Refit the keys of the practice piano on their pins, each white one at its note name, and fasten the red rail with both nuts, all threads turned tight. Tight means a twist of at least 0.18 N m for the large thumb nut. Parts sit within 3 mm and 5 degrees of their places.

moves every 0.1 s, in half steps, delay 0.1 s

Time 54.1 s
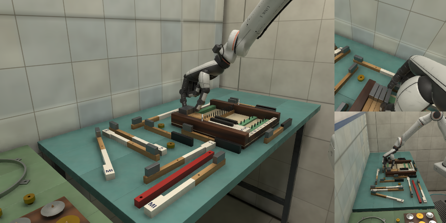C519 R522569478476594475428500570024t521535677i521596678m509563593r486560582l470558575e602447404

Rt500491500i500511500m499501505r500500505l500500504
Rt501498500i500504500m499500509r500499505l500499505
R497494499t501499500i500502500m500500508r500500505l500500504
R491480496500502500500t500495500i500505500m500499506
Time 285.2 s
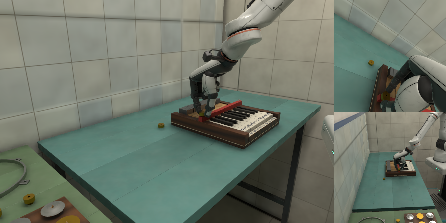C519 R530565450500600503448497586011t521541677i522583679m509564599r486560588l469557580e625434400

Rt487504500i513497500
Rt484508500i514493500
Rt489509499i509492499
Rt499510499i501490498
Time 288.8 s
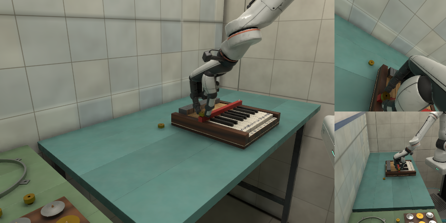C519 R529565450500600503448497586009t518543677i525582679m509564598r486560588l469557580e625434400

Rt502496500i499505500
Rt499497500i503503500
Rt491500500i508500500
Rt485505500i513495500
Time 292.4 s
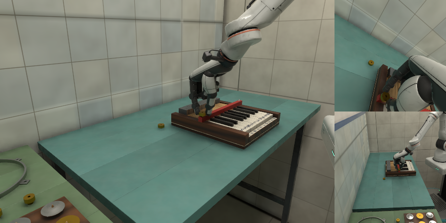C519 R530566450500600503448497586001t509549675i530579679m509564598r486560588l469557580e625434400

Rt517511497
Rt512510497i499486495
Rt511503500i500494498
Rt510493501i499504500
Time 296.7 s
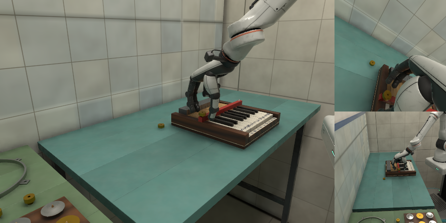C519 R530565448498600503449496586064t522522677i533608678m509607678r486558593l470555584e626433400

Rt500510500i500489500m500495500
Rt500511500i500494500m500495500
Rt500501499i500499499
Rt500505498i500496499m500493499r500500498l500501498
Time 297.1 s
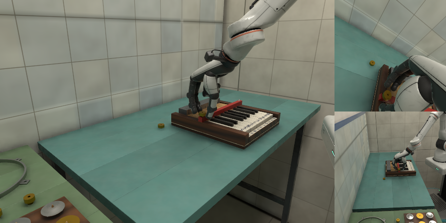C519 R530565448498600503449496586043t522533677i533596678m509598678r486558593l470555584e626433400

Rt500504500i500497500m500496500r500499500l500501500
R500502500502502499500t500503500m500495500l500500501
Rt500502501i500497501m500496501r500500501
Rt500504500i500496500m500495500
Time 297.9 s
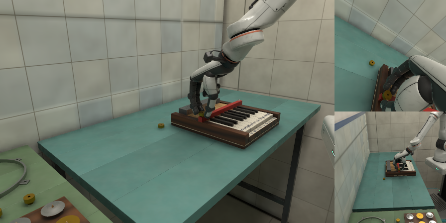C519 R530566448498600504449496586024t522541677i533587678m509586678r486557594l469555585e625434400

Rt500505500i500497500m500499500
Rt500505500i500500499m500500499
Rt501510497i499494498m500493497r500500499l501500499
Rt502522492i498487495m499487494r500500496l501500496
Rt504533487i497481493m499481491
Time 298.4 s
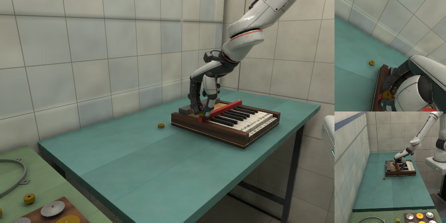C519 R530566448498600504449496586017t521546677i534585678m509583678r486557593l470555585e625434400

Rr500500496l501501496
R500500500500508500500m499483492r500500496l501501496
R500500500500516500500i496484494r500501496
R500500500500520500500r500501496l500501497
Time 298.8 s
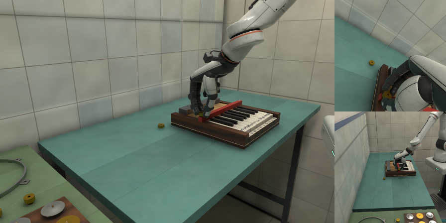C519 R530566448498600504451496587013t521547676i534582677m509581678r486557588l470556579e625434400

R501500502500522500500r500501496l500501497
R503500501500522500500
R503500501500522500500t507532488r500501496l500501497
R503502501499522498500
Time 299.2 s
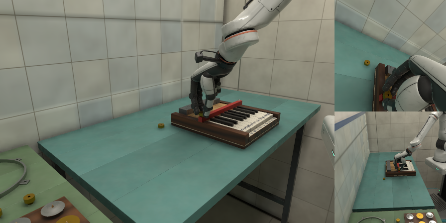C519 R529566448498600504463496593014t518547676i534582677m508582678r486558584l470558576e622434399

R503502501499520498500
R502500499500516500500t509532488m500482491r499502498l500501498
R503500501500512500500
R503502501500510500500
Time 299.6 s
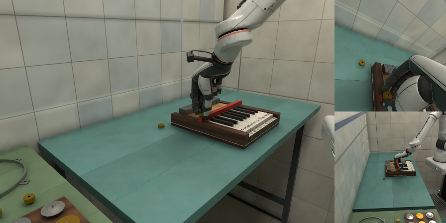C519 R529566448499600504477496597014t517547676i534582677m508582678r486558581l469559573e618435399

R500502500500508500500t511533488m498481491r500502499
R500502500499508498500
R502502499499508498500
R503500501500508500500t513533487
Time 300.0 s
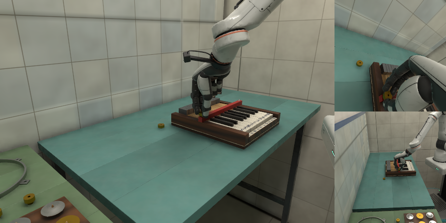C519 R529566448500600504483496599014t516547676i534581677m509583678r486561579l469559572e616436400

R500502500500498500500
R500502500
hold
Rt514533487
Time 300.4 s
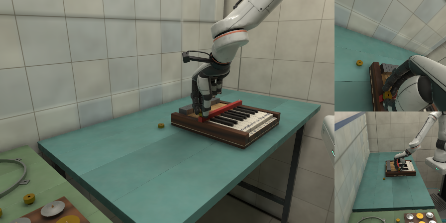C519 R529566448500600504483496598014t517547676i534581677m508583678r486561579l469559572e616436400

hold
Rt510522493i498489496m500487494
Rt502505499i499497499m500497499
Rt500499500i500501500m500501500
Rt500499500i500502500m499501500
Rt501499500i500502500m500502500
Rt501498500i500502500m500502500
Rt502494500i500508500m500509500r500499502l500499502
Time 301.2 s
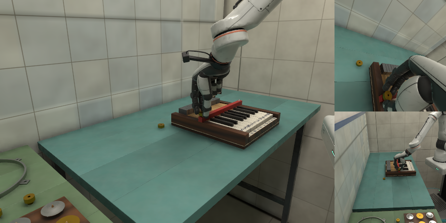C519 R529566448500600504484496599019t516544676i534584678m508585679r486561579l469559572e616436400

Rt504493500i499509500m500511499r500495505l501497507
Rt504497500m501510499r500499507l501498505
Rm501502500r500499505l501498508
R500498500t501502500m500498500r500499509
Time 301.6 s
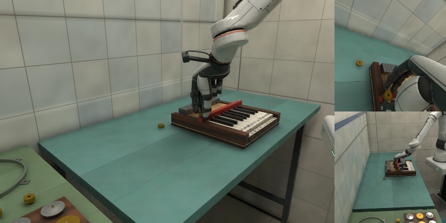C519 R529566448500600504484496599035t520538676i534593678m508596678r486558584l469557577e616436400

R500486500m500497500l501499506
R502476499t501501501r500498504l501500503
R503472501r500500502
R503478501
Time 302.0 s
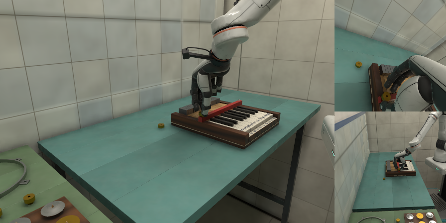C519 R529563448500600504484496599032t521540676i533593678m509594678r486557593l470556584e618435399

R500488500
hold
hold
hold
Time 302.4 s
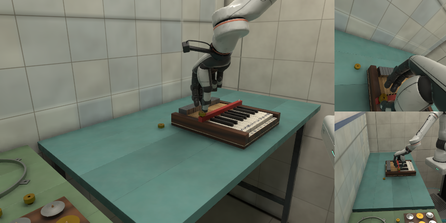C519 R529559448500600504484496599032t521540677i533593678m509593678r486557593l470556584e620435399

Rt500499500i500501501
Rt500491501i500511503m499492495
Rt499473503i496527504m498475475
Rt500461501i494543500m499472453
Rt501460498i491541496m501480442
Rt501470495i492526494m502494457
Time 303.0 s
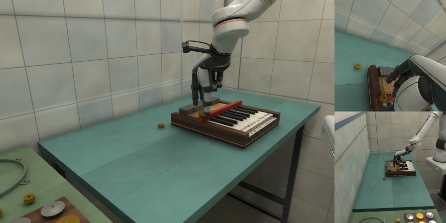C519 R529559448500600504484496599051t521522680i531614682m507574660r486557593l470556584e620435399

Rm501500480
Rm500500492
Ri499501500
Rt500499500
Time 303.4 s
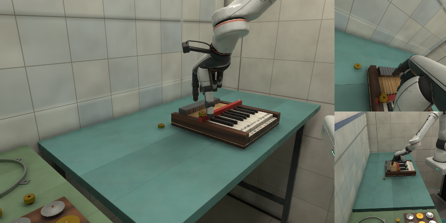C519 R529559448500600504484496599099t522485675i522648676m509563607r486557593l470556584e620435399

hold
hold
R497502504500502500500t500509502i500498501
R488502507500504500500t500514502i500493502
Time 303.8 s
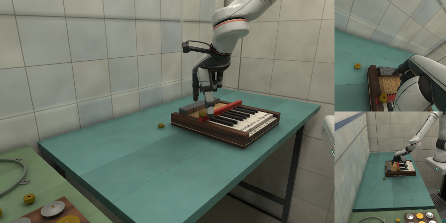C519 R529559448500600504484496599099t522484675i522648676m508562605r486557593l470556584e620435399

R468502517500510500500t500516501i500488501
R448500526500516500500t500512500i500489500
R432504533498522501500t500510500i500491499
R420510537501526502500t500512500i500491500
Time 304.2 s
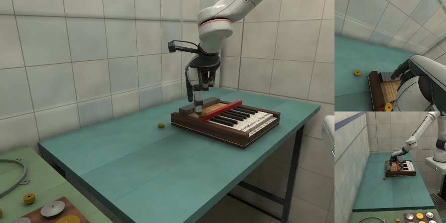C519 R521559452500600503493497600073t522503677i522633678m508562605r486557593l470556584e613437400

R415524540501528502500t500513500i500488500
R416538538501528502500t500511500i500488500
R424550535501524502500t500510500i500489500
R431554529502520504500t500509500i500488500
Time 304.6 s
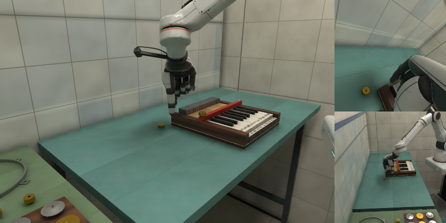C519 R502565461501600503515497599052t522517677i522619678m508562605r486557593l470556584e592448406

R450554521502516504500t500509500i500488500
R470548512502508504500t500498500i500499500
R489534506501502502500t500507499i500492499m500500498r500501499l500500499
R499516503501500502500t499500500i500497500m500500501r500500501l500500501
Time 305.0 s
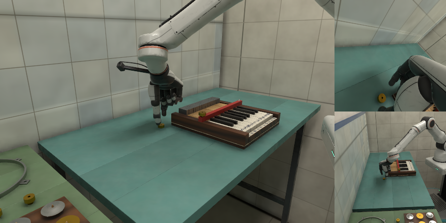C519 R493576465501600503524497597041t522524677i522610678m508562605r486557593l470556584e577462409

R501504502t500504500i500495500m500500501
Rt500509499i500492499m501500500r500500499l500500499
R502500499t502522496i502480496m500500495r500500496l501500496
Rt500503500i500497500m500501500r499500500l501500500
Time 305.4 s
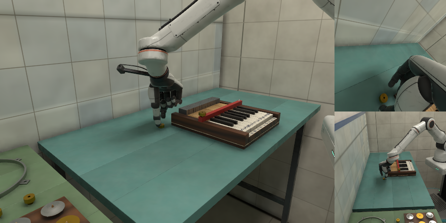C519 R493577465501600503524497597027t522532676i522600677m509562605r486557593l470556584e576463410

Rt499492501i499508501m500500502
Ri498512502m500500503l500500502
Rr500500501
hold
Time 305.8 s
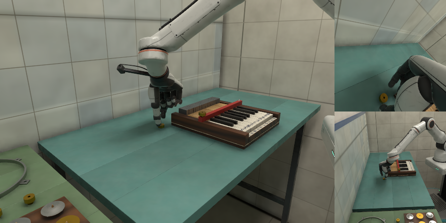C519 R493577465500600503524497597032t521529676i521604678m509562605r486557594l470556584e576463410

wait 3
R502508499t500503500i500498500
R502514499t500505500i500496500
R500520500i500496500
R500524500t500504500i500496500
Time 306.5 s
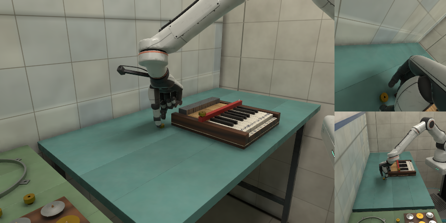C519 R493579465500600503524497597030t521531676i521602678m509562605r486557594l470556584e576464410

R502520499t500503500i500496500
R502512499t500503500i500496500
Rt500503500i499496500
Rt500503500i499496500
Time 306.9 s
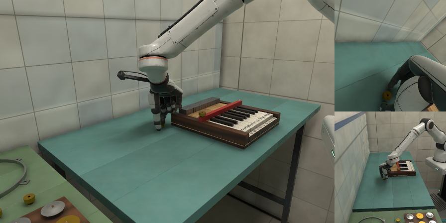C519 R493582465500600503524497597023t521536676i522598678m509562605r486557594l470556584e574465410

R503502501t500503500i500495500
Rt500503500i500495500
Rt500504500i500495500
Rt500504500i500495500
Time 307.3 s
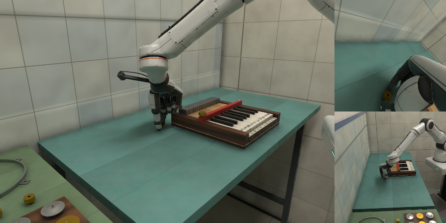C519 R493583465500600503524497597017t521539676i522593678m509562605r486557594l470556584e574465410

Rt500504500i501494500
Rt500504500i501494500
Rt500504500i501494500
Rt500502499i500496499
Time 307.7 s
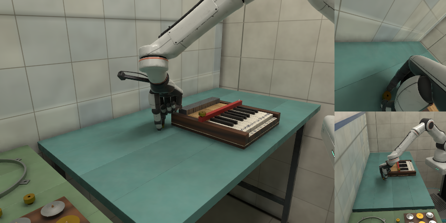C519 R493583465500600503524497597011t521542677i522588678m509562605r486557594l470556584e574465410

R500500500t501508498i501491497m500500497r500501497l500500498
R500492500t501514496i502486495m500500495r500500496l501500496
R503478501500502500500t501516496i502486495r500500496l501501496
R514450504500504500500t501515496i502488496m500500495r500500496l501501496
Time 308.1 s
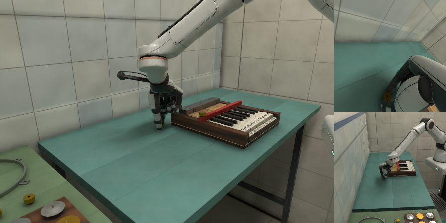C519 R493582465500600503524497597009t522543677i522585678m509562602r486557591l470556582e575465410

R526428511500508500500t501510498i501493498m500500496r500500496l501501496
R556418522500520500500t500509498i501494498m500500496r500501496
R584422531500530500500t500510498i501492498m500500496r500501496l500501497
R601444538500538500500t500511497i501489497m500500496r500501496l500501497
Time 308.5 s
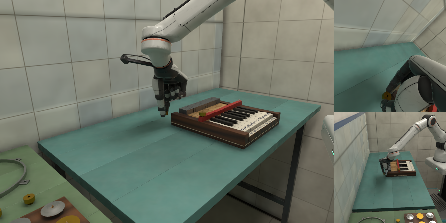C519 R499568467500600504532497595009t522543676i522585678m509562597r486557586l470557577e582457410

R610470542499540498500t501513497i502487496m500500496r500501496l500501497
R615490544498542496500t501514496i502486495m500500496l500501497
R617498543500544496500t501515496i503484495m500501496r499502498
R618502544500544496500r499502498
